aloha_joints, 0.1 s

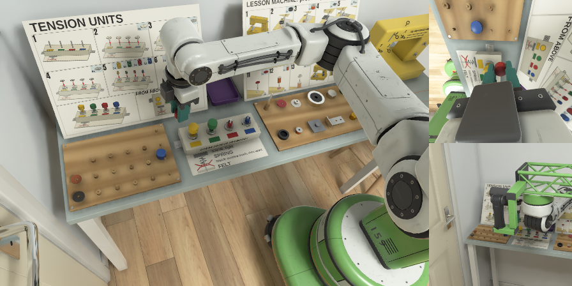R joints 107 84 -92 114 84 -90 -9, 594 -428 97, 0 0 -100, 26 -97 0, 25. Torso joints 368. Base. Camera 722 42 704, -26 -49 -83, -95 30 12
[1.874, 1.469, -1.607, 1.986, 1.463, -1.577, -0.150, 0.26, 0.368, 0.000, 0.000, 0.000]

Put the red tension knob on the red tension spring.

[1.934, 1.479, -1.624, 2.042, 1.466, -1.563, -0.536, 0.20, 0.371, 0.000, 0.000, 0.000]
